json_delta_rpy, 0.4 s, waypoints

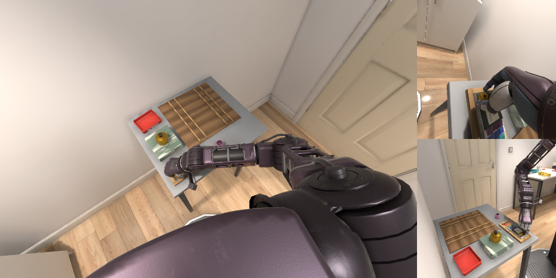R 361 15 824, 0 -1 -100, 48 88 0, 13, tips 13 22 104, 13 57 106, 5 36 61, -8 34 53, -18 33 49. Base. Head -22 61. Camera 112 -27 1507, 46 -18 -87, -37 -93 0

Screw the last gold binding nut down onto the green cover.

{"arm": {"position": {"x": 2.2, "y": -2.2, "z": 0.5}, "rotation": {"roll": 0.4, "pitch": 0.6, "yaw": 42.1}, "grip": 0.15, "thumb": {"thumb_x": -1.0, "thumb_y": 1.0, "thumb_z": 0.0}, "index": {"index_x": -0.7, "index_y": -1.8, "index_z": 0.0}, "middle": {"middle_x": 0.0, "middle_y": 0.0, "middle_z": 1.2}, "ring": {"ring_x": 0.0, "ring_y": 0.0, "ring_z": 2.0}, "little": {"little_x": 0.3, "little_y": 0.1, "little_z": 0.5}}, "base": {"forward": 0.0, "left": -0.2, "turn_left": 0.0}}
